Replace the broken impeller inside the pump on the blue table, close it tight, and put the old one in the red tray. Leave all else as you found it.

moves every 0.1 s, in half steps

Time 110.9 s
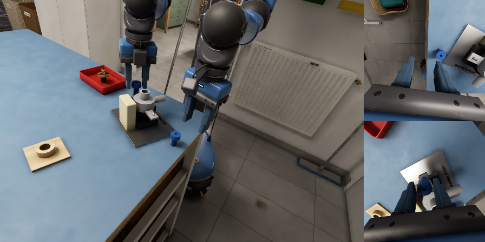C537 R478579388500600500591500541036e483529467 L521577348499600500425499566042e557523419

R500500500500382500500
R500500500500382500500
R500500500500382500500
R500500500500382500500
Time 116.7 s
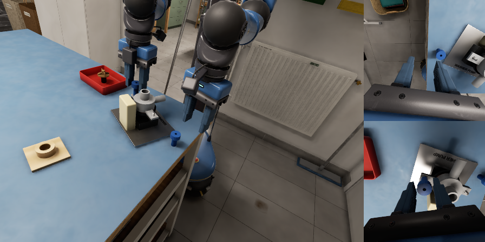C537 R478580388500600500594500465037e483529467 L521577348499600500425499566042e557523419

R500500502500392500500
R500498502500392500500
R500498500500390502500
R500500500500390502500
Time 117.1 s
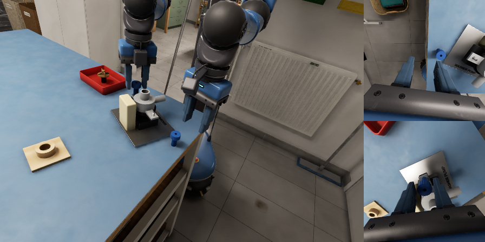C537 R478580388500600500589500546037e483529467 L521577348499600500425499566042e557523419

R502500500500392500500
R502500500500392500482
R500498500500392500500
R500498500500398500500
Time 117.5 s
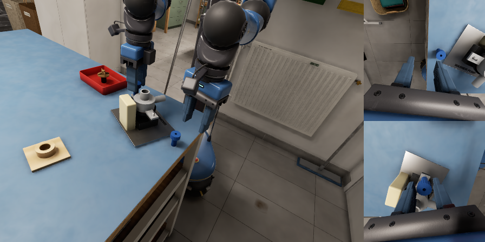C537 R478580388500600500527500596037e483529467 L521577348499600500425499566042e557523419

R500500500500438500500
R500500502500478500500
hold
hold
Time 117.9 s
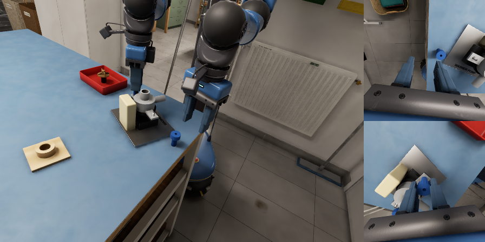C537 R478580388500600500499500600026e483529467 L521577348499600500425499566042e557523419

hold
R500500500500500500490
hold
hold
R500500500500542500500
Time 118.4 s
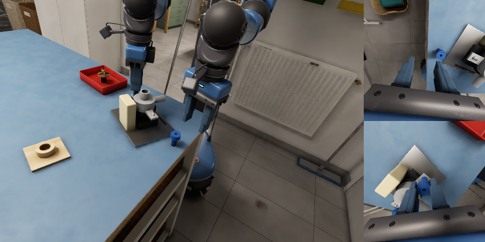C537 R478580388500600500503500600026e483529467 L521577348499600500425499566042e557523419

R500500500500586500500
R500500500500600500500
R500500500500600500500
R500500500500600500500
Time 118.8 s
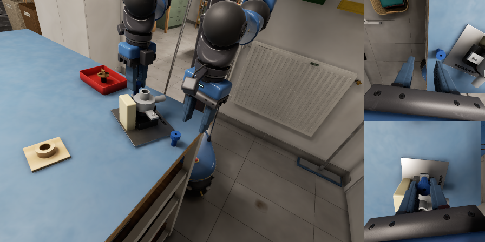C537 R478580388500600500570500571026e483529467 L521577348499600500425499566042e557523419

R500500500500600500500
R500500500500600500500
R500500502500600500500
R500500502500602500500
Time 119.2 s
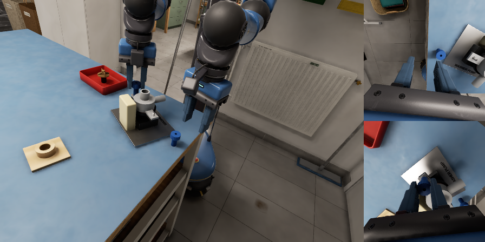C537 R478580388500600500600500503026e483529467 L521577348499600500425499566042e557523419

R500498502500602500500
R500498502500600500500
R500498500500600500500
R500498500500600500500
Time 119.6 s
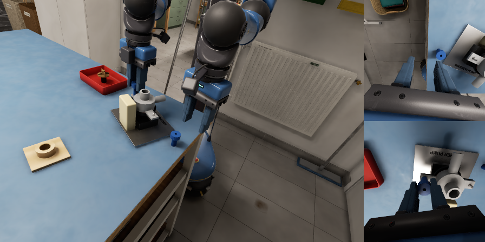C537 R478580388500600500574500433026e483529467 L521577348499600500425499566042e557523419

R500498500500600500500
R500498500500602500500
R500498500500598500500
R500500500500492500500
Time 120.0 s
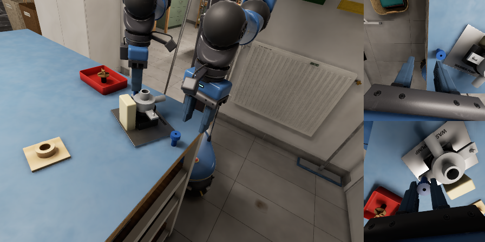C537 R478580388500600500520500402027e483529467 L521577348499600500425499566042e557523419

hold
hold
hold
hold
R500500500500532500500
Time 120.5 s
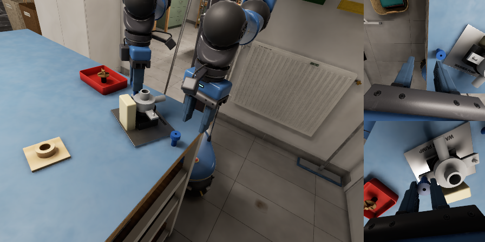C537 R478580388500600500535500406026e483529467 L521577348499600500425499566042e557523419

R500500500500566500500
R500500500500582500500
R502500500500580500500
R502500500500552500500
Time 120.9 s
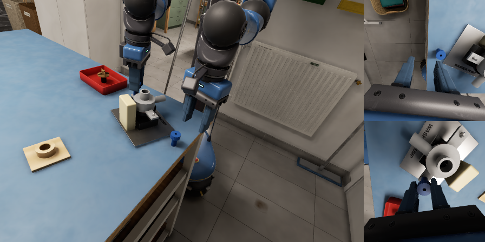C537 R478580388500600500482500402027e483529467 L521577348499600500425499566042e557523419

R500500500500518500515 L498502502
R500498500500504500500 L491510509500502500500
R500496500 L480522516500506500500
R500478500 L469536526500508500500
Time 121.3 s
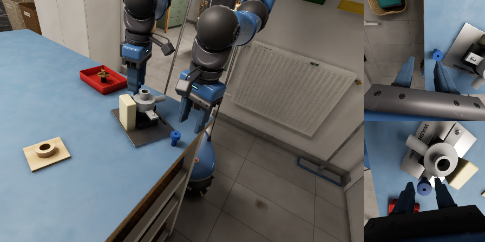C537 R478579388500600500478500402042e483529467 L518580350499600500427499568042e556523420

R494458501500502500540 L462544533500510500500
R466450502500506500540 L467538530500510500500
R436456502500512500538 L476524521
R415476500500518500500 L487512510498502500500
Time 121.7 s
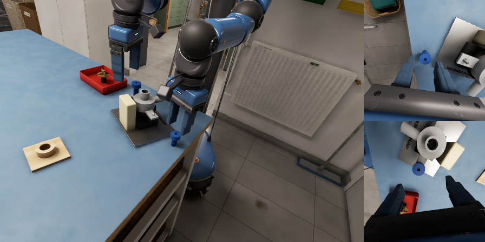C537 R468569388500600500472500404092e480528466 L511587356499600500430499572042e554524423

R403496499500522500500
R399504500500522500500
R405504499500520500500
R425502499500516500500
